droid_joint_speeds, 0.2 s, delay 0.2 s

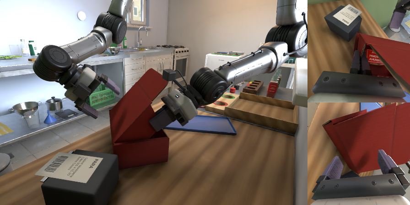R joints 20 11 -29 64 59 -104 -25, 384 -108 149, -59 44 -68, -48 49 73, 94. L joints -15 11 -27 93 25 -21 -25, 359 68 125, 66 -50 -56, -59 -80 2, 3. Torso joints 645. Camera 706 319 346, -75 -56 -36, -61 79 3

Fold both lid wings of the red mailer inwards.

[-0.07, -0.10, -0.04, -0.14, -0.04, 0.16, -0.15, 0.00, 0.00, 0.00, 0.00, 0.00, 0.00, 0.00, 0.00, 0.95, 0.000]
